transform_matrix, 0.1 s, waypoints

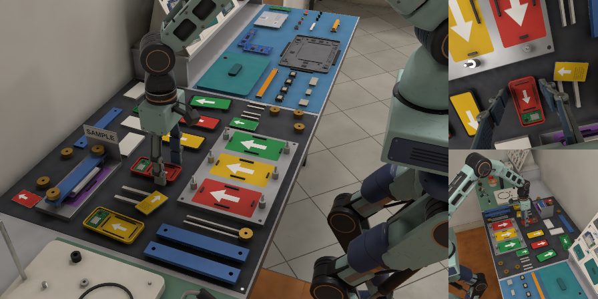R 543 248 812, 0 1 -100, 1 100 1, 68. Base. Camera 141 936 1477, 28 -73 -62, -93 -36 0
matrix: -1.000 0.010 0.003 0.543 0.010 1.000 0.007 0.248 -0.003 0.007 -1.000 0.812; gripper: 0.068
base: 0.000 0.000 0.000

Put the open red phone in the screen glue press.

matrix: -1.000 0.000 0.000 0.543 0.000 1.000 0.000 0.248 0.000 0.000 -1.000 0.813; gripper: 0.046
